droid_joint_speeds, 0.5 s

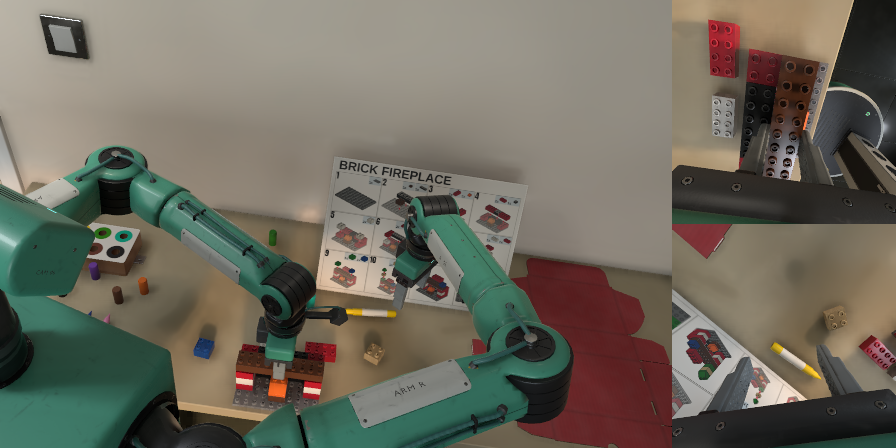R joints 106 51 -115 89 -79 79 -37, 641 -362 129, -1 0 -100, -95 32 1, 70. L joints 88 -8 -95 95 87 -86 30, 401 -193 87, 0 1 -100, -96 -30 0, 30. Torso joints 565. Base. Camera -157 -418 1012, 70 20 -68, 37 -92 11

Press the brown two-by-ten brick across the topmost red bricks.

[0.00, 0.00, 0.00, -0.01, 0.00, 0.00, 0.00, 0.36, -0.03, 0.00, -0.03, -0.01, -0.03, 0.02, -0.01, 0.81, 0.000, 0.000, 0.000, 0.000]
